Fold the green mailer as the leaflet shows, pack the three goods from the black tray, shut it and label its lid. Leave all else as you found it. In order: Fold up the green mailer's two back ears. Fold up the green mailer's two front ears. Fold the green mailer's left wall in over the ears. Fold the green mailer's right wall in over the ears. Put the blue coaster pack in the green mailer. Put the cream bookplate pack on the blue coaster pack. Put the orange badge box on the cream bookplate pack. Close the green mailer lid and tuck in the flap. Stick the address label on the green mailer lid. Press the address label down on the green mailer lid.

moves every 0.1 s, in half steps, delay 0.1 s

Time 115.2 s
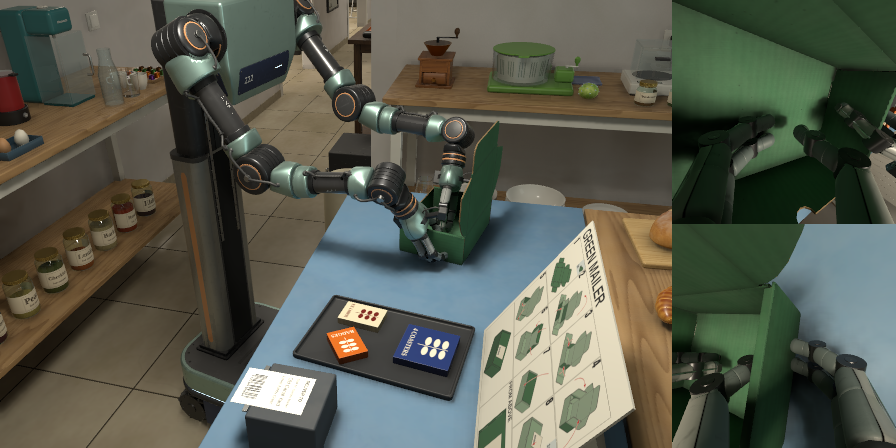C529 R556677539556581518473538412021t500475645i512514645m488514645e452634564 L563678569480583448470444423020t500519646i512482646m488482646e510622645

R501488498500500496500t500519493i500489496m500491497
Rt500520492i500488495m500490496 Li500486504
hold
Rt500521492i500487495m500488496 Lm500484504
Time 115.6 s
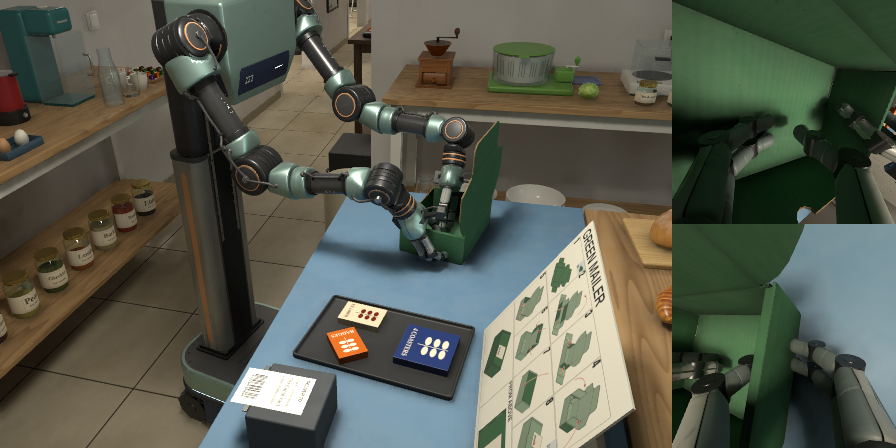C529 R556677539557580517473538412021t500476645i512514646m488514645e451635564 L563678569480583448470444423020t500519646i512482646m488482646e510622645

R501490498501498498500t500519492m500489496
R502492501499502511500t500509497i500494498m500495498
R507496504496506525500t500499500i500501500m500501500
R507500508489510530500t500498500i500502500m500502500
R508502511479512527500t500501500i500501501m500502501
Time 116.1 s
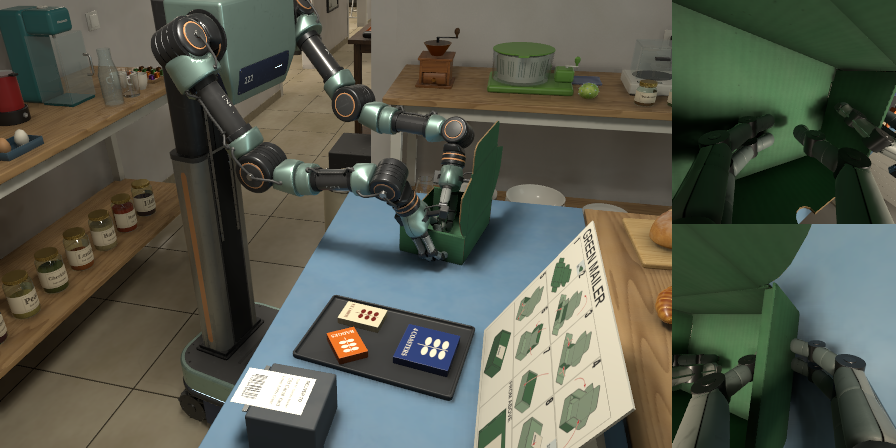C529 R556677539550585515468534412022t500476645i512515646m488515645e455633565 L563678569481583448470444423020t500519646i512481647m488482647e510622645

R506504510482510518500t500513496i500492498m500492498
Rt500525491i500483494m500483494 Li500487503
R501504503497500501500t500529486i500476489m500476489
Rt500526487
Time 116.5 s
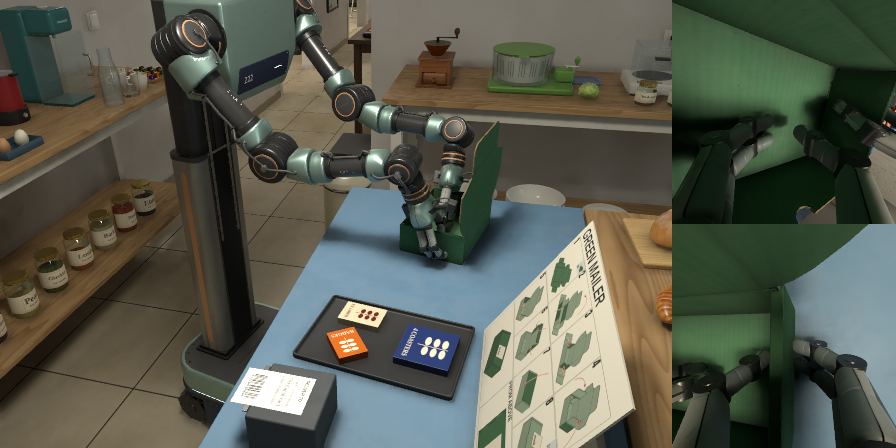C529 R557677539540592502459520411020t500479645i512516646m488516646e461630570 L563677569481583447470444423020t500519646i512481647m488482647e510622645

Rt500526487i500476489
R501502503502500501500m500477490 Li500488503
R501502503505498498500t500523490
R501500503509496496500
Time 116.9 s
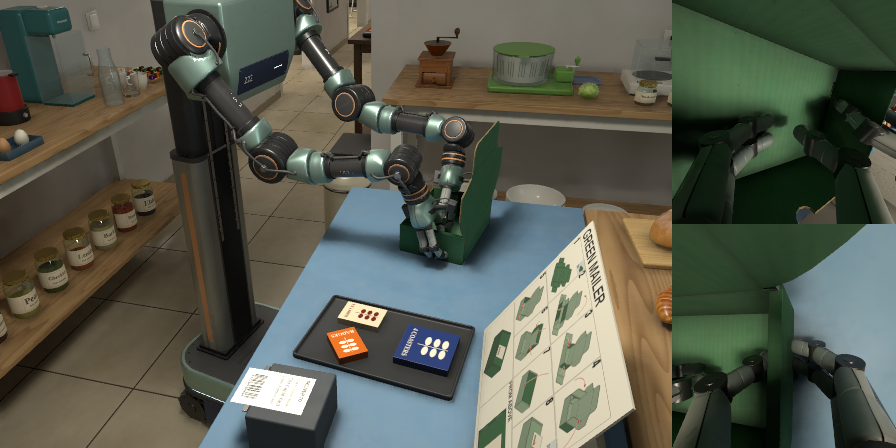C529 R556678539539592501459519411013t500483643i512514645m488514645e461630570 L563677569481583448470444423020t500519646i512481647m488482647e510622645

R500498504514494491500t500517492
R500494504518492487500t500516493i500479490m500479490 Lm500485503
R500494504518490482500
R500492504517490477500
